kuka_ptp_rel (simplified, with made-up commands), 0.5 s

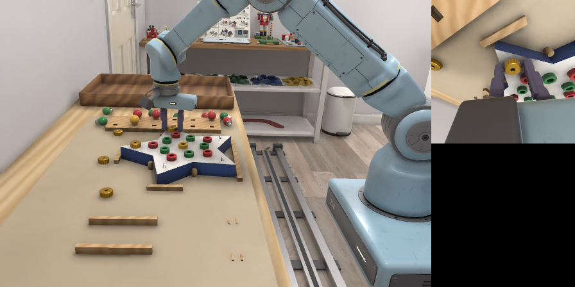R joints 12 45 -21 86 2 61 49, 587 -245 823, 0 0 -100, -97 24 0, 31. Torso joints 409. Base. Camera 497 737 1181, -4 -92 -38, -100 3 3

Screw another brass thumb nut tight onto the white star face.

PTP_REL {A1 8.71, A2 -2.65, A3 16.13, A4 2.61, A5 -13.45, A6 -3.27, A7 -48.33}
